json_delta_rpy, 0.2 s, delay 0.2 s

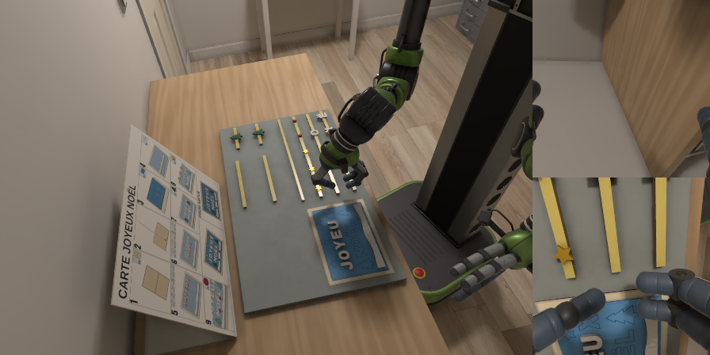R 489 16 52, -7 3 -100, -94 32 8, 23, tips 0 -21 130, 12 19 130, -12 19 131. L 492 370 144, 94 -5 -34, -34 2 -94, 126, tips 0 75 145, 12 -74 147, -12 -74 147. Base. Camera 869 469 776, -25 -61 -76, -88 47 -9

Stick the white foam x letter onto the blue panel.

{"right": {"position": {"x": -22.0, "y": -39.9, "z": -1.1}, "rotation": {"roll": -0.3, "pitch": -1.7, "yaw": 0.7}}}
